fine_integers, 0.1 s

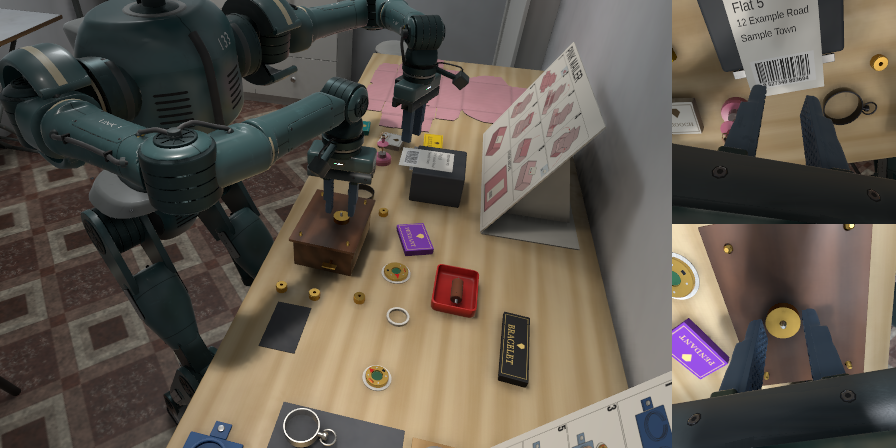R 362 90 101, 0 -1 -100, -90 -44 0, 30. L 339 358 134, 1 -1 -100, 4 -100 1, 30. Base. Camera 804 -472 646, -48 60 -63, 77 64 2
36218,8965,10116,26600,-16601,61,3019,33861,35776,13410,31307,558,83,2989,0,0,0

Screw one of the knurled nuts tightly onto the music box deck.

35981,6068,11916,28073,-13977,69,3026,33856,35751,13417,31311,556,82,2989,-7,2,0
